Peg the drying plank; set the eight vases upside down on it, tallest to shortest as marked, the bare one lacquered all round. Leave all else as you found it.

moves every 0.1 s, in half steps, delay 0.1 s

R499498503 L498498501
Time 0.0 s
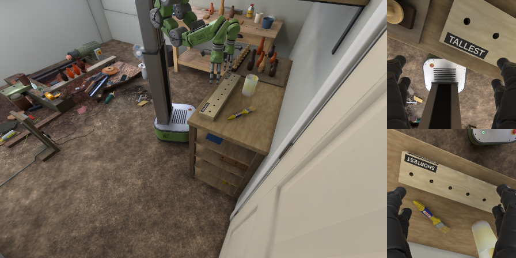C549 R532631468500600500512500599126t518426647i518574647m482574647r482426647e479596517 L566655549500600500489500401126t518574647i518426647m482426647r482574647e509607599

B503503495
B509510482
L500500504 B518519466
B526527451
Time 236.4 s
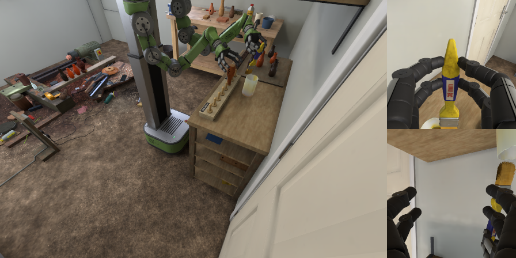C549 R562624480555544429579499561100t518442646i518558647m482558647r482443646e468641504 L593600478518529406402499481015t518515646i518483646m482481645r482516646e526629559

Li502541475m502542474r502457470 B532471500
Li502541475m502542474r502457470 B522479500
Li502541475m502542474r502457471 B511489500
Li502541475m502542474r502457471
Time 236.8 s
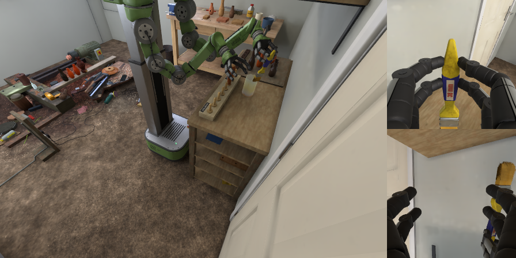C549 R568624461555544429579499561100t518442646i518558647m482558647r482443646e474641485 L600600458518530406402499481015t518515646i518483646m482481645r482516646e531629541

Li502541475m502542473r502457470
Li502541475m502542473r502457470
Li502541475m502542474r502457470
Li502541475m502542474r502457470
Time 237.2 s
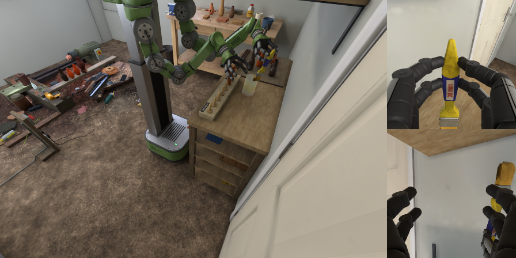C549 R568623462555543429579499561100t518442646i518558647m482558647r482443646e474641485 L599599460518529406402499481015t518515646i518483646m482481645r482516646e532629540

Li502541475m502542473r502457470
Li502541475m502542473r502457470
L495496503i502541475m502542473r502457470
Li502541475m502542473r502457470
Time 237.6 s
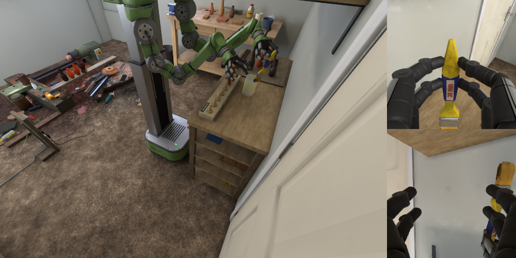C549 R569624460555544429579499561100t518442646i518558647m482558647r482443646e475641484 L600600458518530406402499481015t518515646i518483646m482481645r482516646e532629540

Li502541475m502542473r502457470
R496498493 L495504496502502499500i502541475m502542473r502457470
R494498485 L492512493507506496500i502541475m502542473r502457470
R491496475503502501500 L487520489512510493500i502541475m502542473r502457470
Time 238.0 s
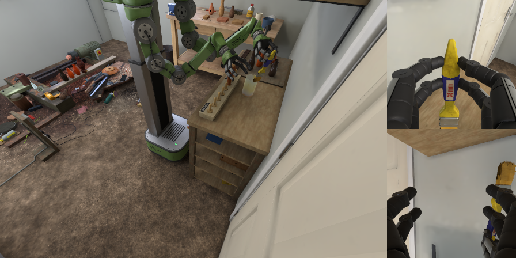C549 R568624461555543429579499561100t518442646i518558647m482558647r482443646e474641484 L600600459518530406402499481015t518515646i518483646m482481645r482516646e532629540

R486492467504504502500 L480530486517514493500i502541475m502542473r502457470
R482490455504506502500 L476540482522518490500i502541475m502542473r502457470
R478490446505506502500 L475546480525522488500i502541475m502542473r502457470
R476488438506506503500 L474546478525524488500i502541475m502542473r502457470
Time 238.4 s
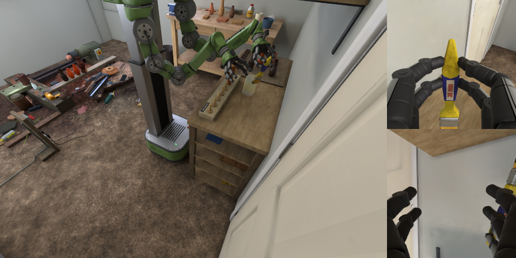C549 R566623453552546428581499559100t518442646i518558647m482558647r482443646e474641482 L596608456510540409401507492015t518515646i518483646m482481645r482516646e533628538

R476486433506506503500 L472548479527524487500i502541475m502542473r502457470
R476488433506508503500 L472548479527522487500i502541475m502542473r502457470
R473488432506508503500 L472548479527522487500i502541475m502542473r502457470
R473488432506508503500 L472550479525524488500i502541475m502542473r502457470
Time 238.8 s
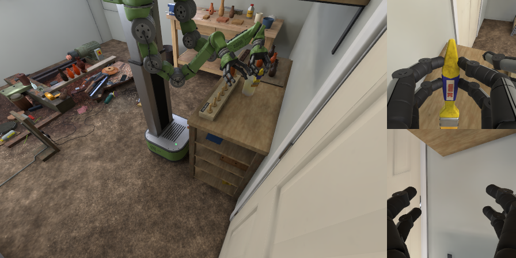C549 R561620439548551428584498555100t518442646i518558647m482558647r482443646e475641476 L590619451499557418402516512015t518515646i518483646m482481645r482516646e534625533

R476486433506508503500 L474548478525524488500i502541475m502542473r502457470
R476486433505508504500 L474548478527522487500i502541475m502542473r502457470
R475486431505506504500 L472548479527522487500i502541475m502542473r502457470
R473488432506506503500 L471550477527522487500i502541475m502542473r502457470
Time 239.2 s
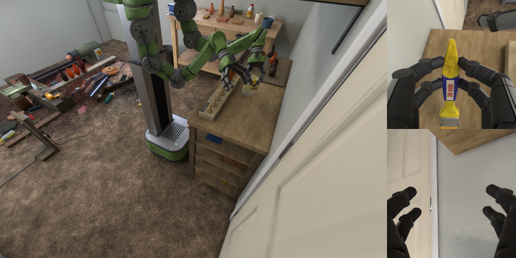C549 R556618424542555428587498550100t518442646i518558647m482558647r482443646e476639471 L585631447492572431408521532015t518515646i518483646m482481645r482516646e533623527

R474488434506508503500 L471548477527522487500i502541475m502542473r502457470
R476486433506508503500 L472548479525522488500i502541475m502542473r502457470
R476486433506508503500 L472550479525522488500i502541475m502542473r502457470
R476488433505508504500 L472550479527524487500i502541475m502542473r502457470
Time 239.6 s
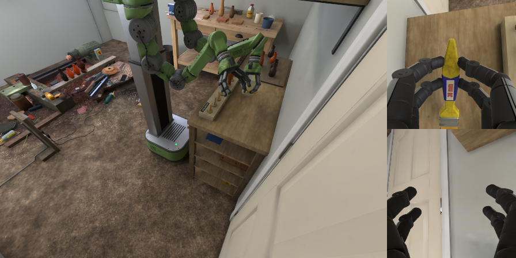C549 R551616409537560429589498545100t518442646i518558647m482558647r482443646e478636464 L579642442489585449417520552015t518515646i518483646m482481645r482516646e532621520

R474488434505506504500 L472548479527524487500i502541475m502542473r502457470
R474486434506506503500 L472548479524522486500i502541475m502542473r502457470
R474486434506508503500e518484458 L471548477524522486500i502541475m502542473r502457470e491496480
R476486438506508503500 L469550478525522488500i502541475m502542473r502457470
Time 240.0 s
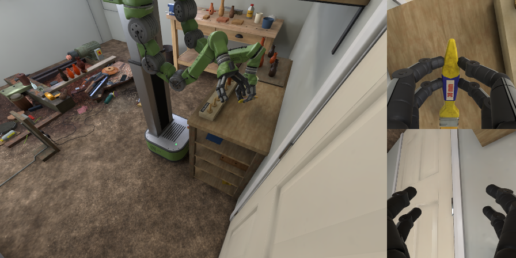C549 R546614394532565430591499541100t518442646i518558647m482558647r482443646e480632455 L573654438490595469430516569015t518515646i518483646m482481645r482516646e529619511

R480488440505506504500 L472550479527522487500i502541475m502542473r502457470
R482488448504506502500 L473546481524520486500i502541475m502542473r502457470
R484490459503504501500 L475540484521518488500i502541475m502542473r502457470
R486492471503504501500 L480530489516516491500i502541475m502542473r502457470
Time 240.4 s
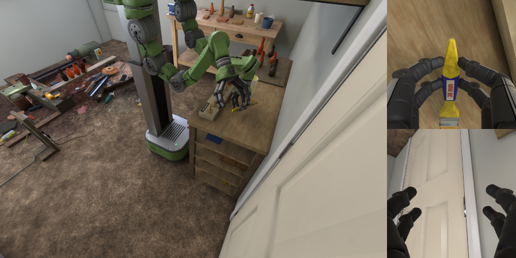C549 R541612380526568432593500536100t518442646i518558647m482558647r482443646e482628447 L568666433496599489443507582015t518515646i518483646m482481645r482516646e526617503

R489494481 L486522492510512494500i502541475m502542473r502457470
R494494490 L492512498507506496500i502541475m502542473r502457470
Li502541475m502542473r502457470
R499498503 Li502541475m502542473r502457470
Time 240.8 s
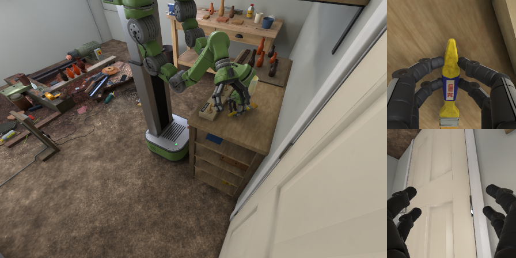C549 R539611375525570433594500534100t518442646i518558647m482558647r482443646e482627444 L565671431500600499451501587015t518515646i518483646m482481645r482516646e524615498

Li502541475m502542473r502457470
Li502541475m502542473r502457470
L499498503i502541475m502542473r502457470
Li502541475m502542473r502457470
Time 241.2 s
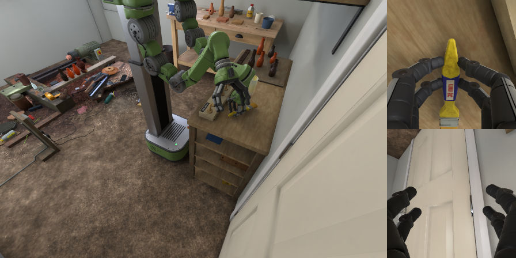C549 R539611375525569432594500534100t518442646i518558647m482558647r482443646e482627443 L565671431500600499451501587015t518515646i518483646m482481645r482516646e524615498

R501496506 Li502541475m502542473r502457470
Li502541475m502542473r502457470
Li502541475m502542473r502457470
Li502541475m502542473r502457470
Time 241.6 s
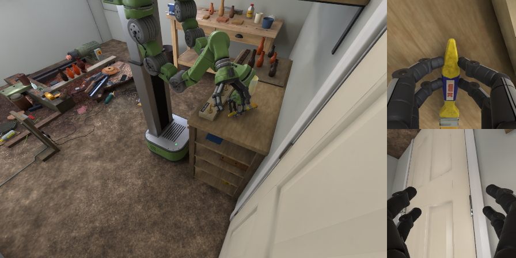C549 R539610375525569432594500534100t518442646i518558647m482558647r482443646e482626444 L565671431500600499451501587015t518515646i518483646m482481645r482516646e524615498

Li502541475m502542473r502457470
Re497492502 L499500503i502541475m502542473r502457470e500484500
L498508501i502541475m502542473r502457470e502482495
R499498503500500500500 L497514499503498501500i502541475m502542473r502457470e502486492
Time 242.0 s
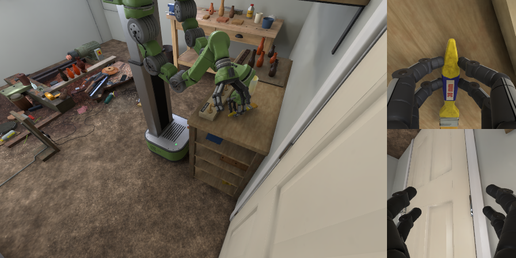C549 R539610375525569432594500534100t518442646i518558647m482558647r482443646e482626444 L565672431500600499451501587015t518515646i518483646m482481645r482516646e524614498

L497518502i502541475m502542473r502457470
R499498503 L498516501503500501500i502541475m502542473r502457470
L498516501i502541475m502542473r502457470
L498514501t499478490i501531485m501532484r501467482
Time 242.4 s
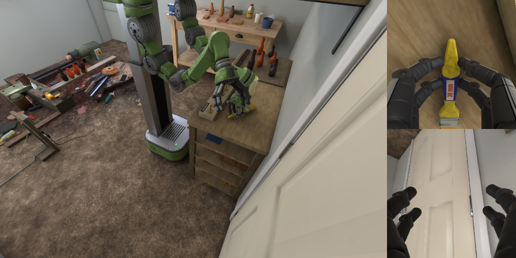C549 R539610375525570433594500534100t518442646i518558647m482558647r482443646e482626444 L564676431499600502451498587015t518515646i518483646m482481645r482516646e524612496

L498514504t500493498i500510497m500510497r500489497
L498512504t500501500i500499500m500500501r500501500
Lt500501500m500499500
Lt500502499i500499499m500499499r500501499
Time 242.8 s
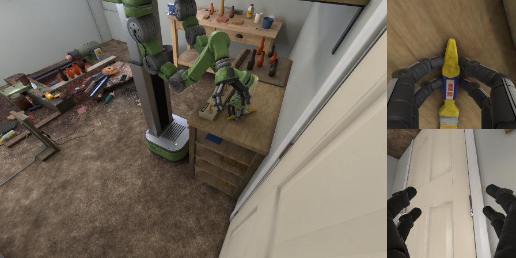C549 R539610375525570433594500534100t518442646i518558647m482558647r482443646e482626444 L564679431499600502451498587018t519516647i518482647m482480646r482517647e524612496

Lt500502499i500499499m500499499r500501499
Lt500507500i500494500m500494500r500505500
Lt500512500i500488500m500487500r500513500
Lt500511500m500489500
